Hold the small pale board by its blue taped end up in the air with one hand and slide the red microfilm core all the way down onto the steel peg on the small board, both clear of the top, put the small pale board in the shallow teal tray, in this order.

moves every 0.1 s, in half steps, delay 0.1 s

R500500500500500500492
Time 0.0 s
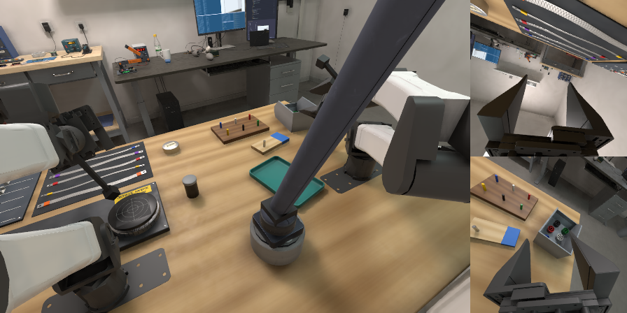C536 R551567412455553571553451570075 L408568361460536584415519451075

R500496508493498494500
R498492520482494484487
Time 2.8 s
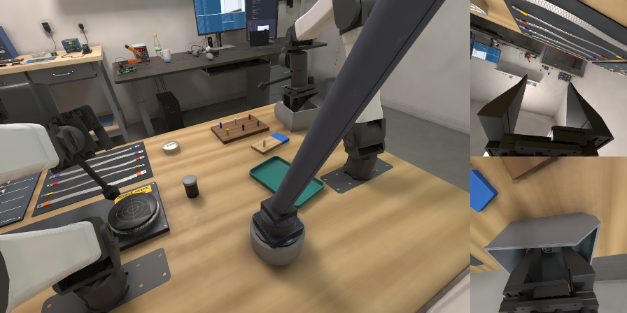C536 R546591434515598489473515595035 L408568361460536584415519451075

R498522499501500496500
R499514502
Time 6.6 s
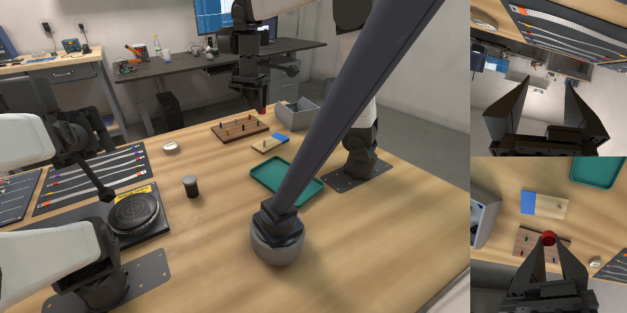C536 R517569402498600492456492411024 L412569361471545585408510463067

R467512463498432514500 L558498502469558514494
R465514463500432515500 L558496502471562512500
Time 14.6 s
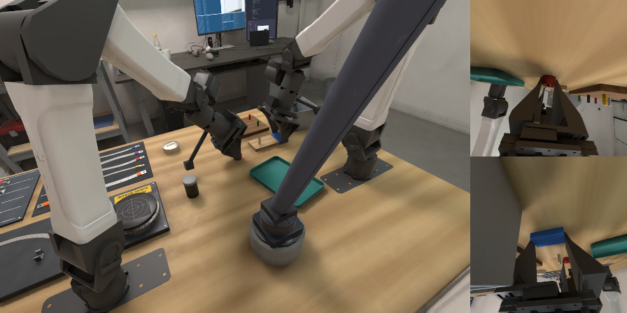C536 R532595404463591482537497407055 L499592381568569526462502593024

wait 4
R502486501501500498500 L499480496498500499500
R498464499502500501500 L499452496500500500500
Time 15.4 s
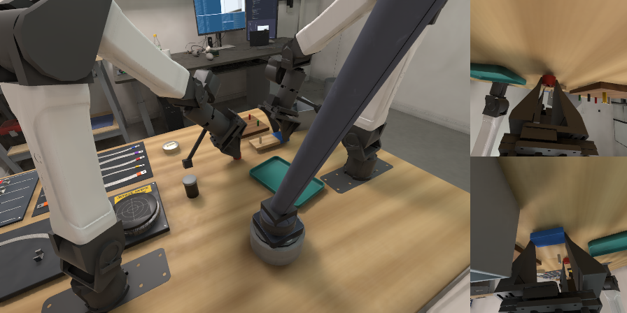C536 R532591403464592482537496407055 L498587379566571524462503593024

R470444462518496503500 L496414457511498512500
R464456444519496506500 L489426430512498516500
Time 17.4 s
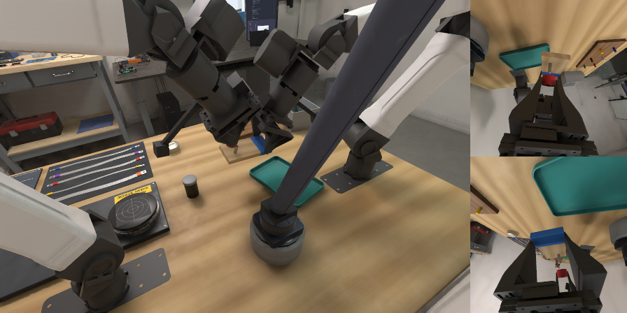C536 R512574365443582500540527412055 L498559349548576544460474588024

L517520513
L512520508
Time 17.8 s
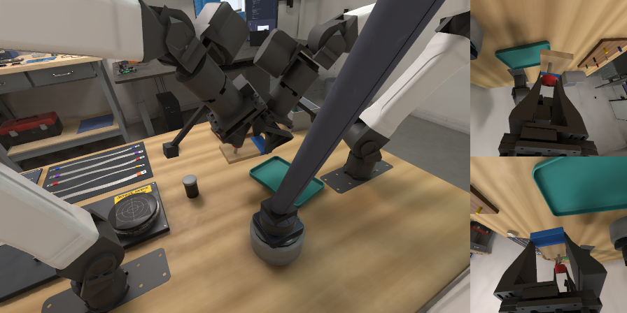C536 R512574365443582500540527412055 L500561351549575543460476588024

hold
hold
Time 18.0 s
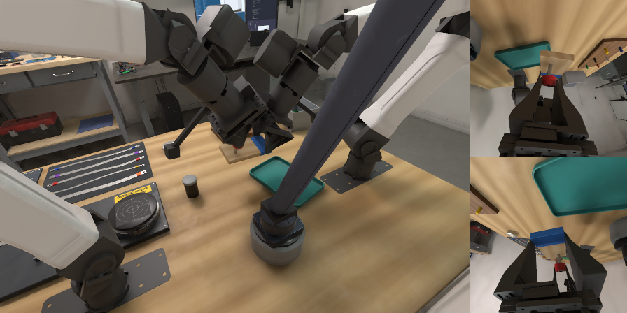C536 R512574365443582500540527412055 L501561351549575543460476588024

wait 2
L499506498
L497502495497498497500
L495502494
hold
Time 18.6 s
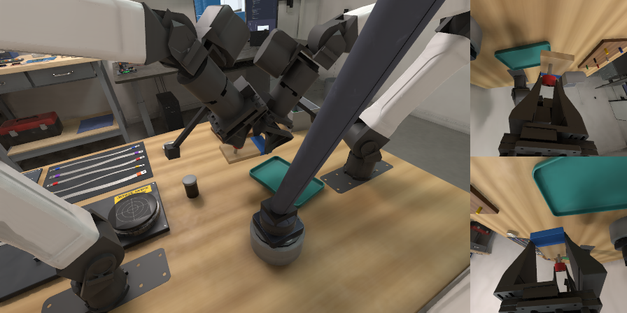C536 R512574365443582500540527412055 L500562351549576543459477588024

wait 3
L493504494498500501500
L492508493499498504500
L491506495
L488506499499498502500
L490508497499500502500
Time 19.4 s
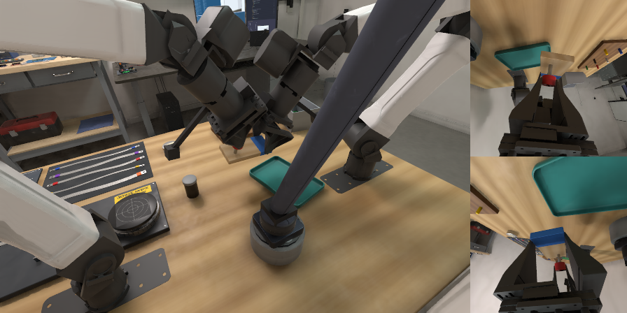C536 R512574365443582500540527412055 L500562351549576543459476588024

L491510495499502502500
L490516497
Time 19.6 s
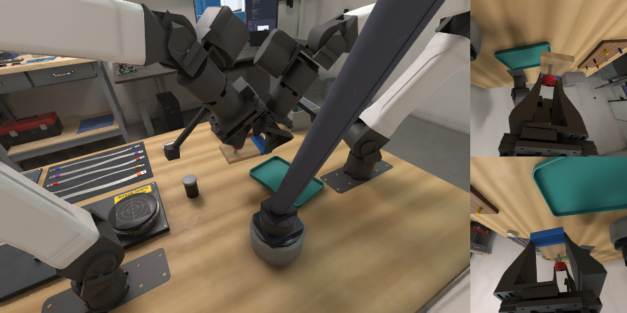C536 R512574365443582500540527412055 L500562351550575543459476588024

L492522498497502503500
L492522498
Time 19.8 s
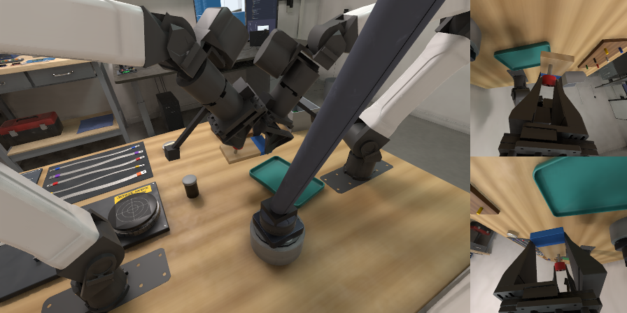C536 R513574365443582500540528412055 L501562351550575544460476588024

L491520495
hold
hold
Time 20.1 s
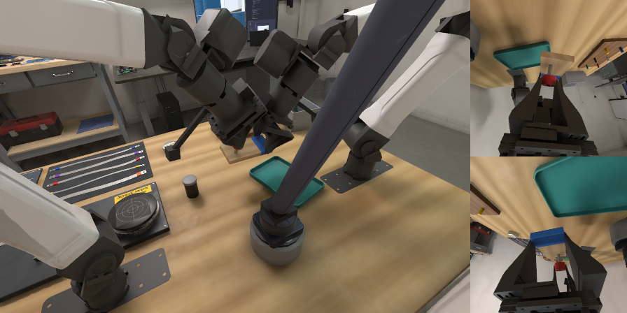C536 R513574366443582501540528412055 L501562351550575544460475588024

hold
L493506496497500503500
L495496496499498502500
L496490493
L494486492
L496486493499498502500
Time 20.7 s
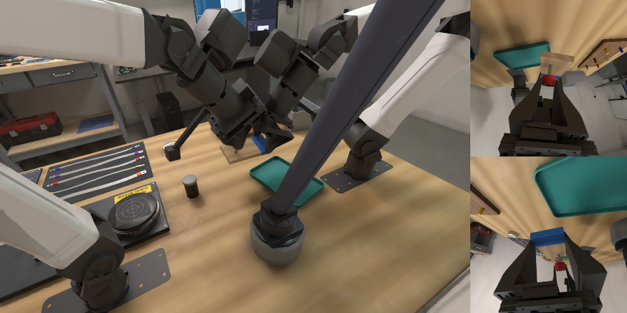C536 R513574366443582501540528412055 L500562351550575544459476588024

L498486493
hold
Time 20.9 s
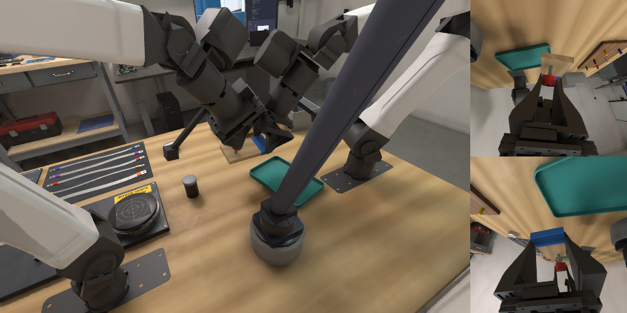C536 R513574366443582501540528412055 L500562350549576543460476588024

L498486499
hold
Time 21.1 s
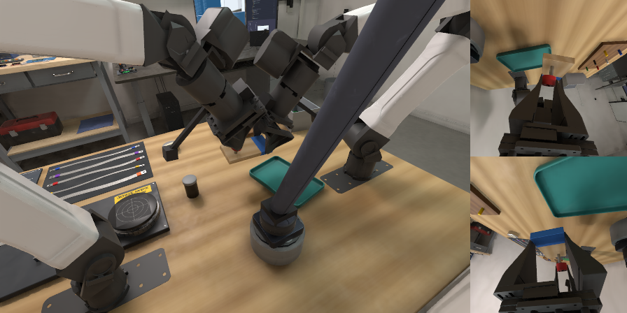C536 R513574366443582501540528412055 L500562350548576543460476588024

hold
L500486500
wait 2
L501486504505500497500
L504484507505502497500
L507486506
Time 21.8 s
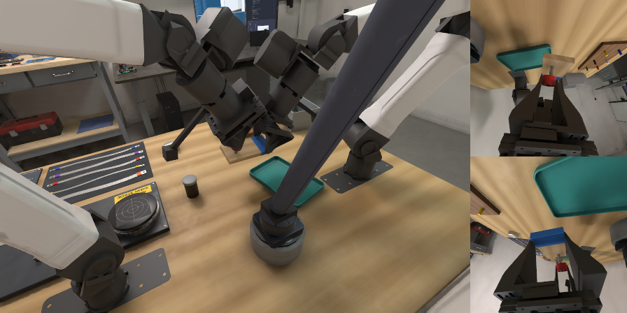C536 R513574366443582501540528412055 L500562350549576543460476588024

L507488506504502495500
hold
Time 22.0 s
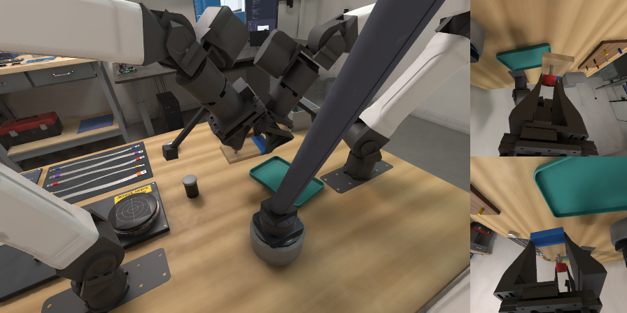C536 R513574366443582501540528412055 L500562350549576543460476588024

hold
hold
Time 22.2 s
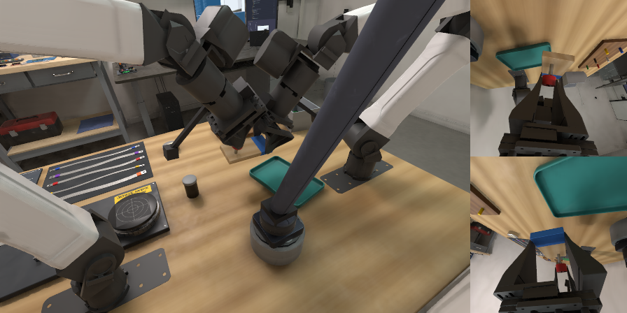C536 R513574366443582501540528413055 L500561351549576543460476588024

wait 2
L503498503504506501500
L503504503503508503500
L501510504501506504500
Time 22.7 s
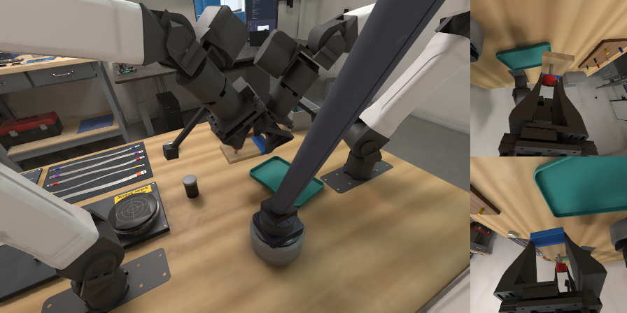C536 R513574366443582501540528413055 L500562350549576543461475589024

L499514502
L499514502
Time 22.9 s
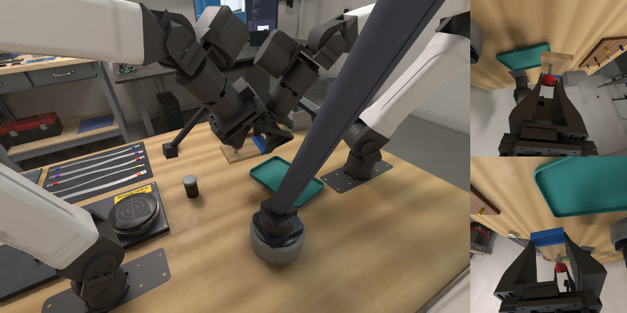C536 R513574366443582501540528413055 L500562351549576543463474589024

L499516502
L499518502
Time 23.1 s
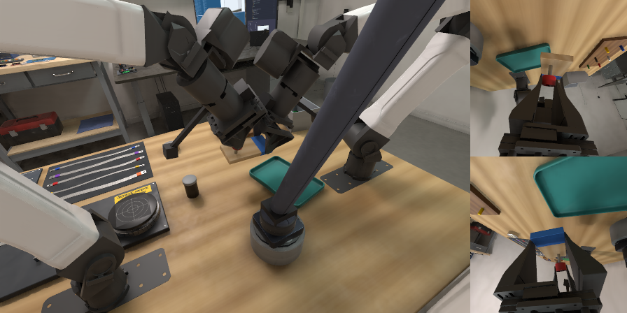C536 R513574366443582501540528413055 L500562351549576543463474589024

L498520501
hold
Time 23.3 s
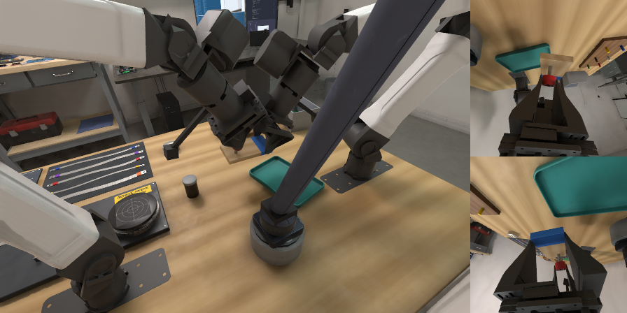C536 R513574366443582500540528413055 L500563351549576543463473589024

hold
hold
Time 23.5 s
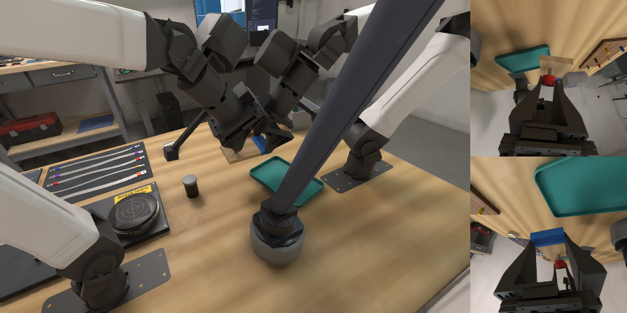C536 R513574366443582500540528413055 L500564351549576543463473589024

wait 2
L498516499
L498520501
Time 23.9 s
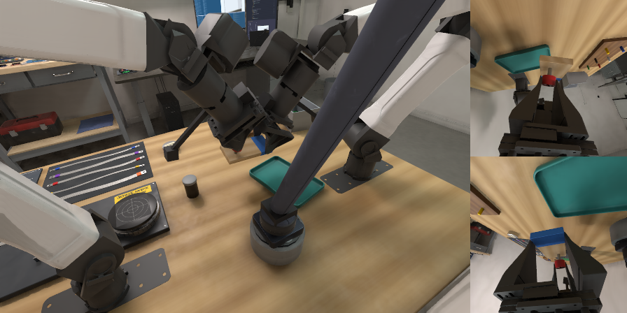C536 R513574366443582500540528413055 L500564351549576543463473589024

L496524501496502499500
L496526501
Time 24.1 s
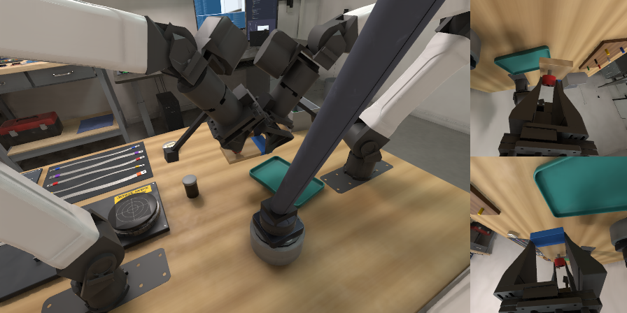C536 R513574366443582500540528413055 L500565352550576543463474589024

L496526501496502499500
L498522501
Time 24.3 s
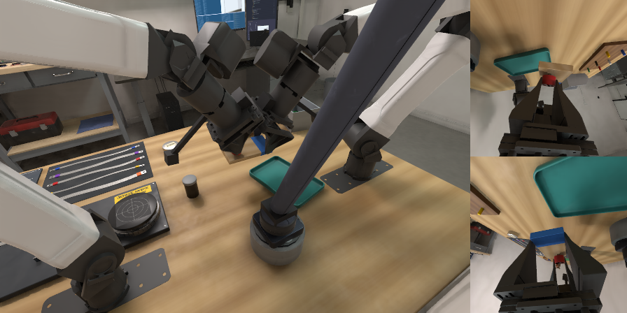C536 R513574366443582500540528413055 L499567352550575542463474589024

hold
L498512499
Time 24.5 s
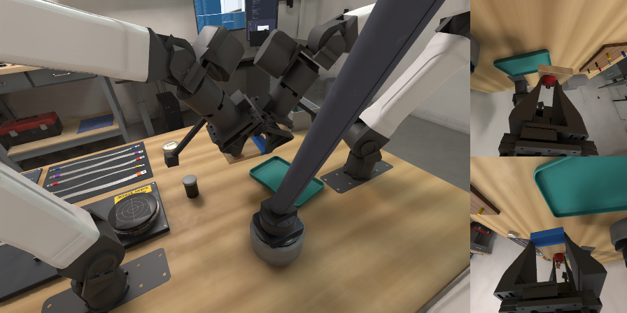C536 R513574366443582500540528413055 L499568352551575542463475589024

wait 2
L499512498498502501500
hold
L498512499
hold
L498512499498502501514
hold
